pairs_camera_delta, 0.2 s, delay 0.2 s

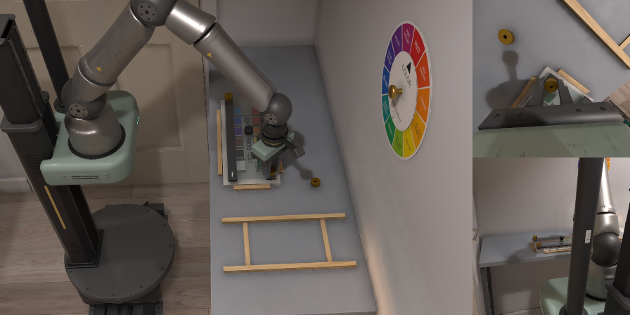R 94 32 1367, 0 65 76, -72 53 -46, 26. Base. Camera 1103, 0 -66 -75

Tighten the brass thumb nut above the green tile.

position x=+1 y=+2 z=+0 rotation rx=-0.4 ry=+34.7 rz=+39.7 grip=-11 | base forward=+0 left=+0 turn_left=+0.0
